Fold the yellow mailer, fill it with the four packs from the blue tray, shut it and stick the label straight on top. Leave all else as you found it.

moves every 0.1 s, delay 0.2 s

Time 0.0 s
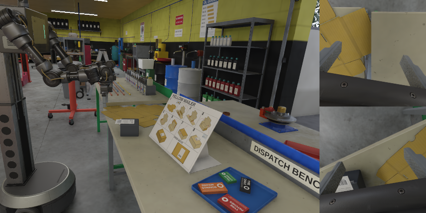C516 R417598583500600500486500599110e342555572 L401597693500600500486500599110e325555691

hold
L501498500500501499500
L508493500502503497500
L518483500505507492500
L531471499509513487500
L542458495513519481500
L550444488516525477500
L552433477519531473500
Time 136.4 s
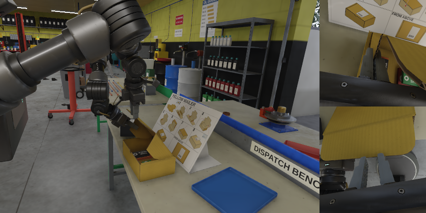C516 R480571453500596529545526414019e482490372 L479600491571561535547496412002e430510506

hold
L499500500499500500522
hold
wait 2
L501500500500500501500
hold
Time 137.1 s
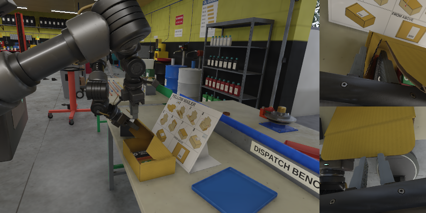C516 R480571453500596528545526414020e482490372 L479599491571561535548495412024e429510506

L497498498500500501500e500493495
L490495494499500502500e500483486
R501501500 L481490489497500504500e497474484
L473486486496500506500e493471489
L468487495495503507500
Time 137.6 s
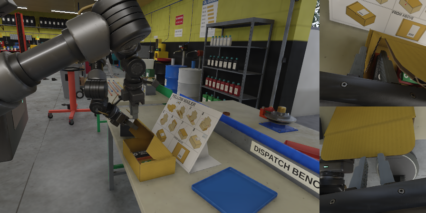C516 R480571453500596528545525414019e482491372 L476598489569564534548496412024e429505503

L467492513494506508500
L470499532492508509500e447506592
L475505545490510509500e426524609
L489509548489510508500
L514512544488508507500
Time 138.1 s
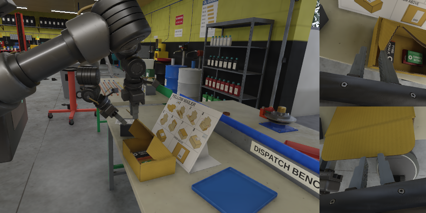C516 R480571452500596528545526414020e482491372 L462595497562576521540492409024e412502529

L538514538488506508500
L555516533487505509500
L561517530487505509500e513523498
L562518529487504508500e527519487
L560518525488503508500
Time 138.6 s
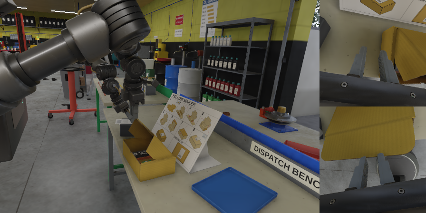C516 R480571453500596528545525414019e482491372 L479602514551586498532479408024e397517548

L557518515489503508500
L552517500491502507500
L545516479494502505500
L537515460496500504500
L531515444497500504500
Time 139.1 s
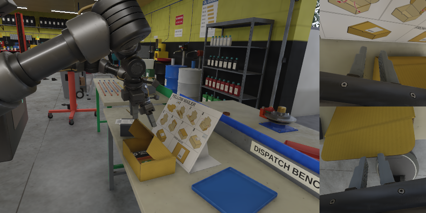C516 R480571453499596528545525414020e482490372 L504610518539590481531468411024e417527532

L527514437
L525513434499500503500
L523513437499500503500
L520511441498500504500
L516510449498500504500
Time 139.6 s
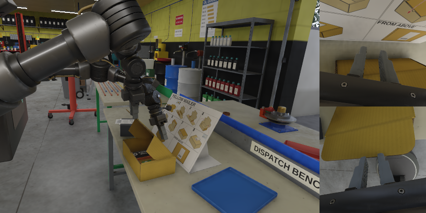C516 R480571453499596528545525414019e482491372 L517616489534591478533467412024e432534509

L512506460498499503500
L508505473499500502500
L504502486
hold
hold
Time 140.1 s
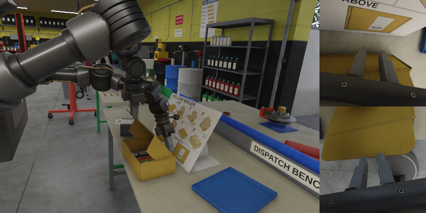C516 R480571453499596528545526414019e482491372 L522619471529592476534466412024e438539489

hold
R500502500501500499500 L500500495500499500500
R498505499502500497500 L499500490
R494511496504500493500e500499496 L498500485500499500500
R491517494506500488500 L498500486500499500500
